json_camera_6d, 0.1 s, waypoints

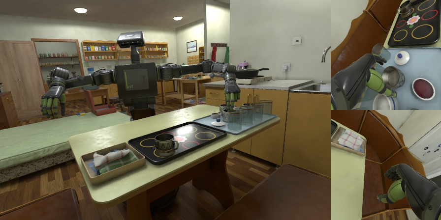R -493 21 807, 8 99 9, 12 8 -99, 60, tips 15 10 125, 21 84 125, 4 85 126, -12 84 122, -28 87 109. L 361 -26 989, 7 97 24, 19 -25 95, 94, tips 15 8 124, 24 -101 125, 6 -102 126, -10 -40 66, -21 -39 59. Base. Camera 328, -7 -97 -23
{"right": {"position": [-0.493, 0.021, 0.807], "rotation": [0.990, -0.088, 0.114, 0.122, 0.084, -0.989], "gripper": 0.060, "thumb": [0.015, 0.010, 0.125], "index": [0.021, 0.084, 0.125], "middle": [0.004, 0.085, 0.126], "ring": [-0.012, 0.084, 0.122], "little": [-0.028, 0.087, 0.109]}, "left": {"position": [0.361, -0.026, 0.989], "rotation": [-0.980, 0.021, 0.197, 0.186, -0.245, 0.952], "gripper": 0.094, "thumb": [0.015, 0.008, 0.124], "index": [0.024, -0.101, 0.125], "middle": [0.006, -0.102, 0.126], "ring": [-0.010, -0.040, 0.066], "little": [-0.021, -0.039, 0.059]}, "base": [0.000, 0.000, 0.000]}

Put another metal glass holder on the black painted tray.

{"right": {"position": [-0.494, 0.022, 0.806], "rotation": [0.989, -0.090, 0.115, 0.123, 0.088, -0.988], "gripper": 0.060, "thumb": [0.015, 0.009, 0.125], "index": [0.021, 0.084, 0.125], "middle": [0.004, 0.085, 0.126], "ring": [-0.012, 0.084, 0.122], "little": [-0.028, 0.087, 0.109]}, "left": {"position": [0.364, -0.010, 0.993], "rotation": [-0.980, 0.021, 0.196, 0.185, -0.246, 0.951], "gripper": 0.095, "thumb": [0.015, 0.008, 0.125], "index": [0.024, -0.102, 0.125], "middle": [0.006, -0.102, 0.126], "ring": [-0.010, -0.040, 0.066], "little": [-0.021, -0.039, 0.059]}, "base": [0.000, 0.000, -0.001]}
